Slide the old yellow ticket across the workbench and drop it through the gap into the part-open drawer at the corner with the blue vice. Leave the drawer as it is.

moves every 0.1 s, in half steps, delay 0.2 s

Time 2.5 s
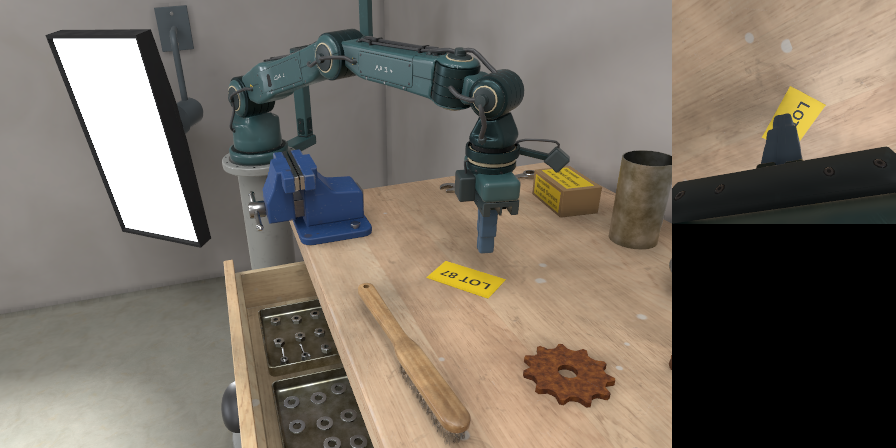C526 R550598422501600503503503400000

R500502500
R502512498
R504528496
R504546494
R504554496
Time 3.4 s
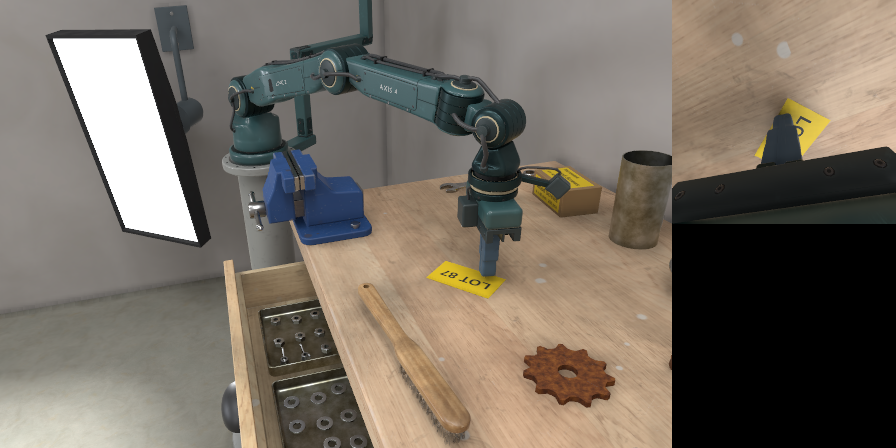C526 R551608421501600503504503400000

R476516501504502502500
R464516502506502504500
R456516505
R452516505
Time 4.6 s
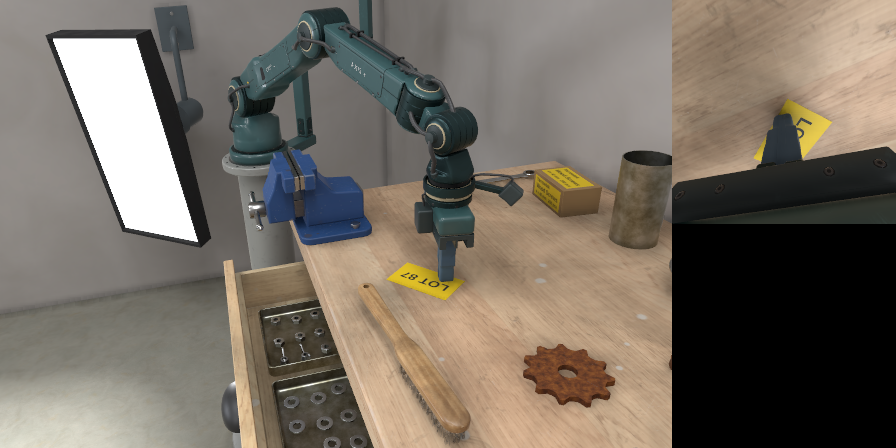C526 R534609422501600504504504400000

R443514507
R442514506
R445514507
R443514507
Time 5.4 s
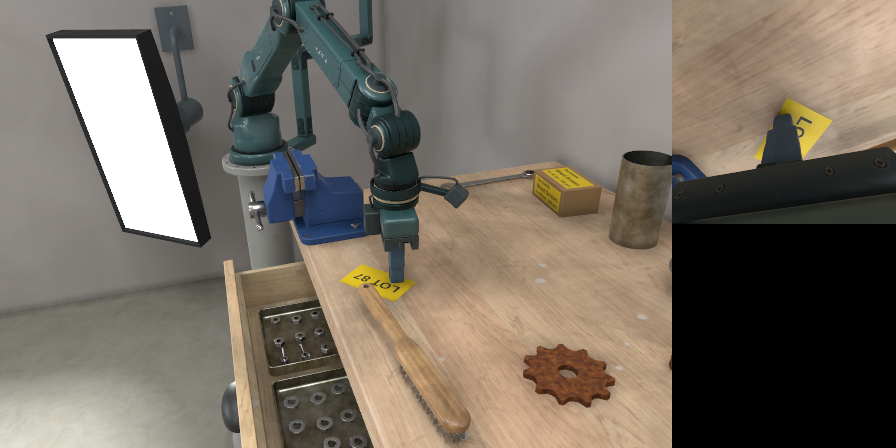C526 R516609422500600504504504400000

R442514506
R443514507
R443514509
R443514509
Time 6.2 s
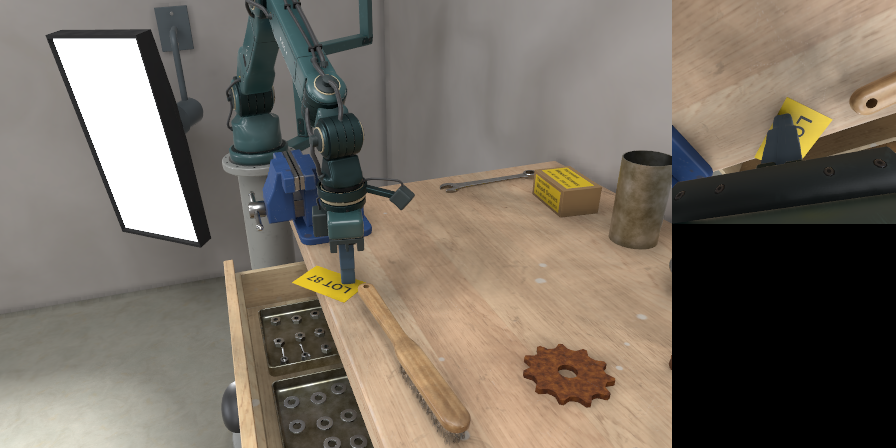C526 R498609424500600504504504400000

R457512507
R466512506
hold
R488512503
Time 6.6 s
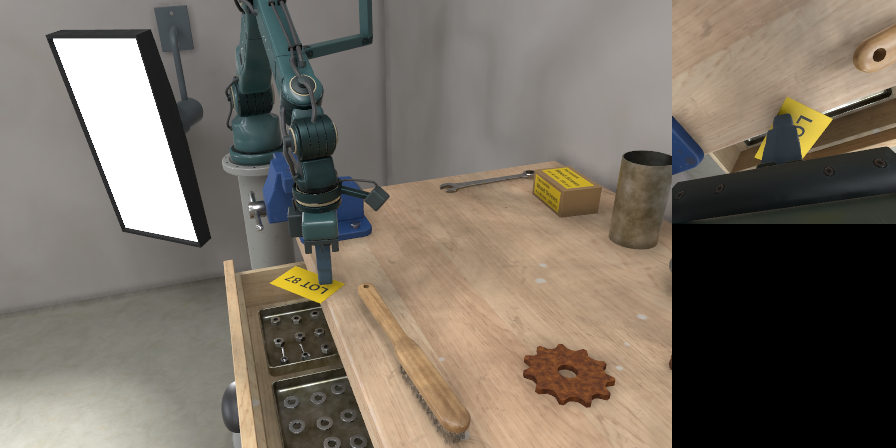C526 R489609424500600504504504400000

hold
hold
R488510501
R480504501
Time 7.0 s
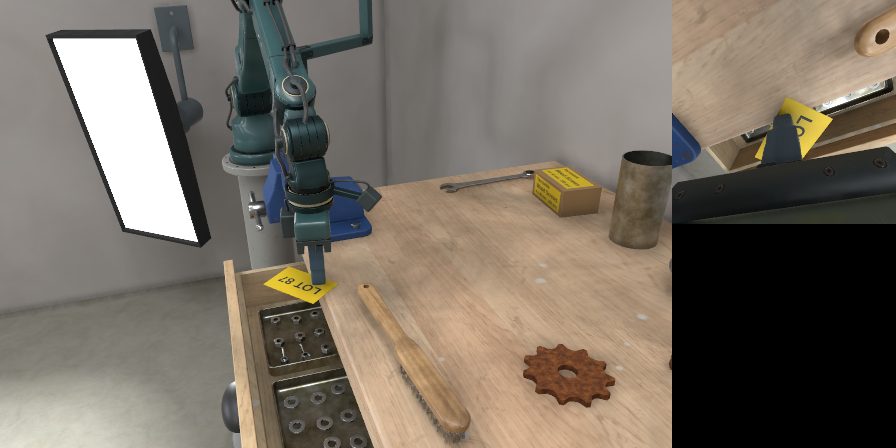C526 R487609424500600504504504400000

R474494498
R474480496502500500524
R478456495
R478438495500500500540
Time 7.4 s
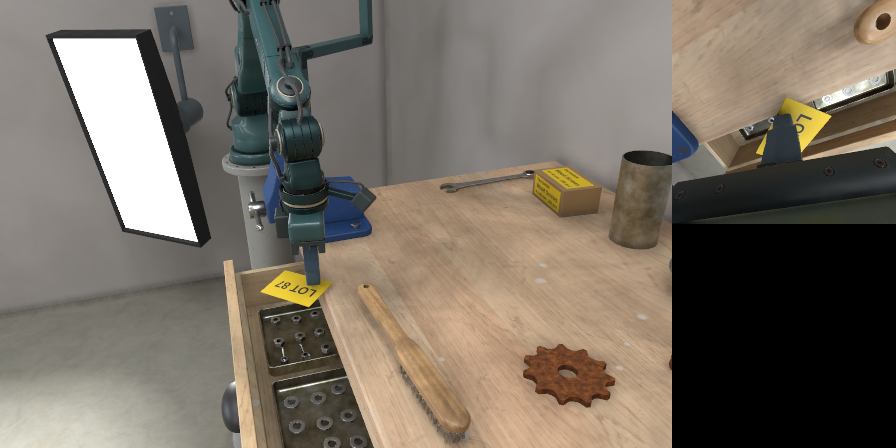C526 R485609424500600505503505400000

R478422497500500502540
R480416497500500500540
R482416497500500500540
R484426495500500500540
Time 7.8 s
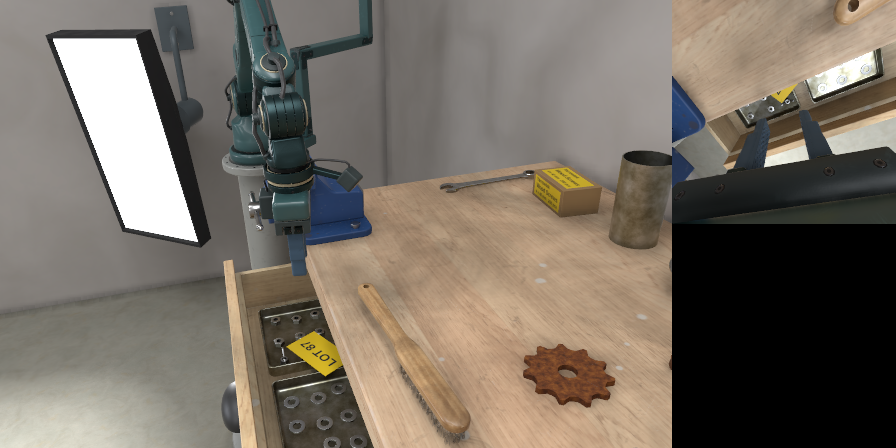C526 R480598423500600505503505400046

R488440495500500500524
R490458497
R494478500
hold
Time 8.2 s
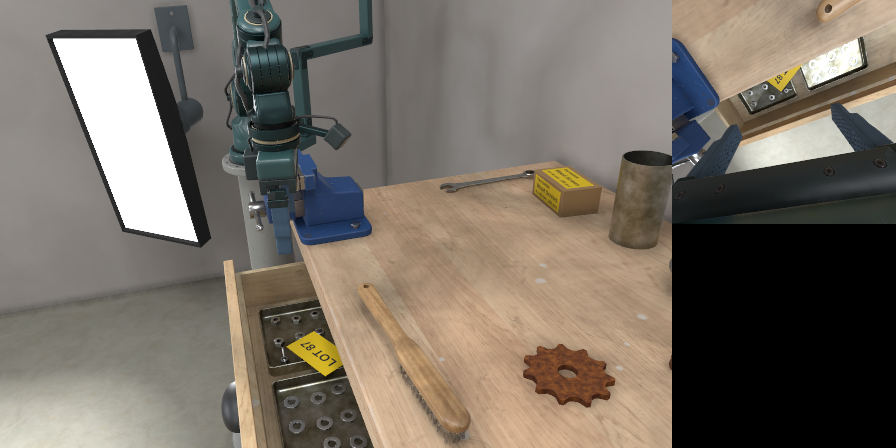C526 R477584422500600505503505400110

hold
hold
hold
hold
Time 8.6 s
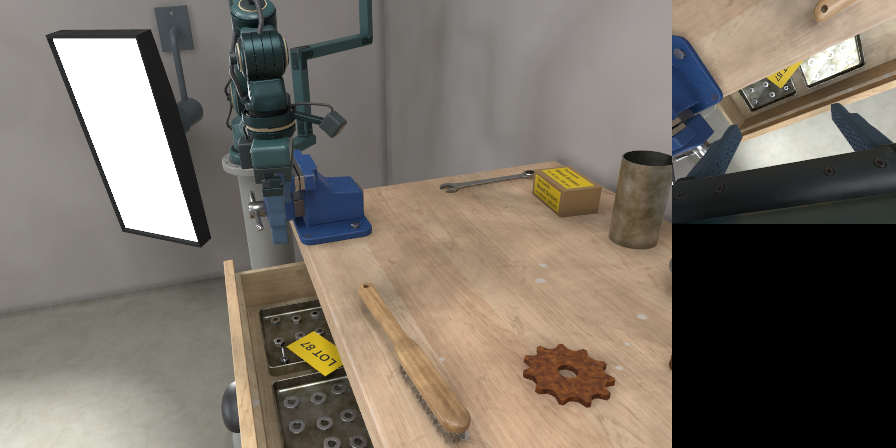C526 R477581422500600505504505400110

hold
hold
hold
hold
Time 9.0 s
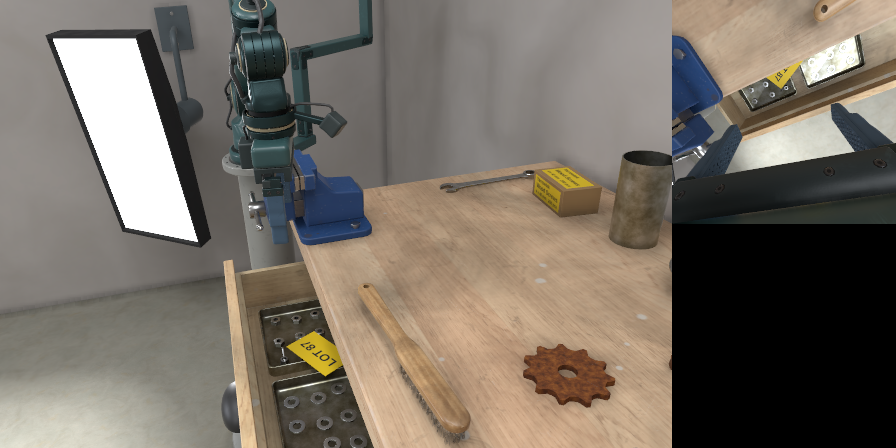C526 R477581422500600505504505400110

hold
hold
hold
hold
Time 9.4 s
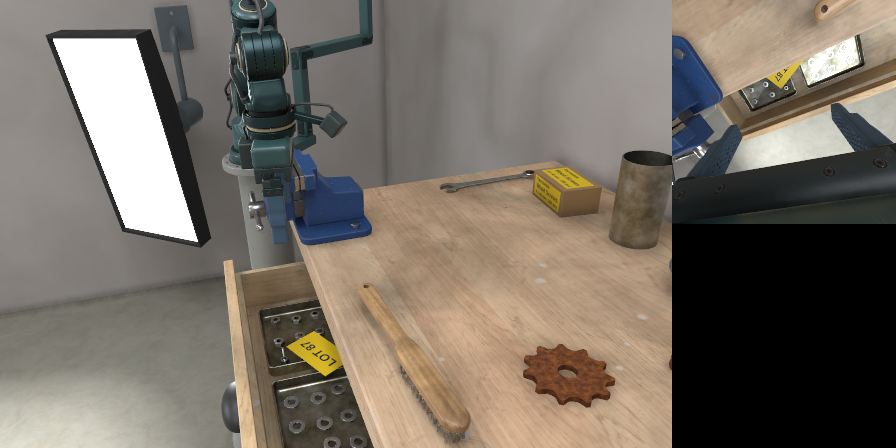C526 R477581422500600505504505400110

done
